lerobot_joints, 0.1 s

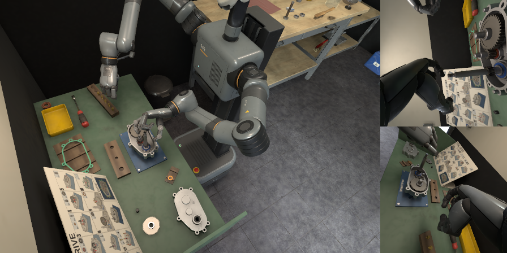R joints 123 79 -124 124 111 -26 -2, 535 -135 1014, 1 0 -100, 58 81 0, 7, tips 17 30 108, 25 63 109, 6 44 75, -13 40 66. L joints 91 68 -117 142 -8 -92 64, 515 142 1035, 68 58 -44, -72 64 -27, 36, tips 17 -9 118, 27 -79 112, 6 -44 74, -13 -40 67. Torso joints 639. Base. Camera 683 600 1807, -37 -44 -82, -85 52 10
{"right_j1.pos": 122.6, "right_j2.pos": 78.8, "right_j3.pos": -124.3, "right_j4.pos": 124.1, "right_j5.pos": 110.9, "right_j6.pos": -26.4, "right_j7.pos": -1.8, "right_grip.pos": 7, "right_thumb_x.pos": 16.8, "right_thumb_y.pos": 30.3, "right_thumb_z.pos": 107.9, "right_index_x.pos": 25.4, "right_index_y.pos": 62.7, "right_index_z.pos": 109.5, "right_middle_x.pos": 5.6, "right_middle_y.pos": 44.0, "right_middle_z.pos": 75.1, "right_ring_x.pos": -13.1, "right_ring_y.pos": 40.3, "right_ring_z.pos": 66.5, "left_j1.pos": 90.9, "left_j2.pos": 68.4, "left_j3.pos": -117.0, "left_j4.pos": 142.4, "left_j5.pos": -8.4, "left_j6.pos": -91.9, "left_j7.pos": 63.9, "left_grip.pos": 37, "left_thumb_x.pos": 16.9, "left_thumb_y.pos": -8.7, "left_thumb_z.pos": 118.3, "left_index_x.pos": 26.8, "left_index_y.pos": -78.6, "left_index_z.pos": 112.3, "left_middle_x.pos": 5.6, "left_middle_y.pos": -43.5, "left_middle_z.pos": 74.5, "left_ring_x.pos": -13.1, "left_ring_y.pos": -40.3, "left_ring_z.pos": 66.5, "t1.pos": 638.5, "forward.pos": 0.0, "left.pos": 0.0, "turn_left.pos": 0.0}

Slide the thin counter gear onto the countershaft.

{"right_j1.pos": 122.3, "right_j2.pos": 78.6, "right_j3.pos": -124.6, "right_j4.pos": 124.1, "right_j5.pos": 110.4, "right_j6.pos": -25.9, "right_j7.pos": -1.6, "right_grip.pos": 7, "right_thumb_x.pos": 16.8, "right_thumb_y.pos": 30.3, "right_thumb_z.pos": 107.9, "right_index_x.pos": 25.7, "right_index_y.pos": 62.7, "right_index_z.pos": 109.4, "right_middle_x.pos": 5.6, "right_middle_y.pos": 44.1, "right_middle_z.pos": 75.2, "right_ring_x.pos": -13.2, "right_ring_y.pos": 40.4, "right_ring_z.pos": 65.7, "left_j1.pos": 95.2, "left_j2.pos": 80.9, "left_j3.pos": -115.6, "left_j4.pos": 142.8, "left_j5.pos": -2.4, "left_j6.pos": -76.5, "left_j7.pos": 61.7, "left_grip.pos": 26, "left_thumb_x.pos": 16.9, "left_thumb_y.pos": -18.7, "left_thumb_z.pos": 107.2, "left_index_x.pos": 26.8, "left_index_y.pos": -75.6, "left_index_z.pos": 108.3, "left_middle_x.pos": 5.6, "left_middle_y.pos": -43.6, "left_middle_z.pos": 74.4, "left_ring_x.pos": -13.3, "left_ring_y.pos": -40.5, "left_ring_z.pos": 65.7, "t1.pos": 641.5, "forward.pos": 0.0, "left.pos": 0.0, "turn_left.pos": 0.0}
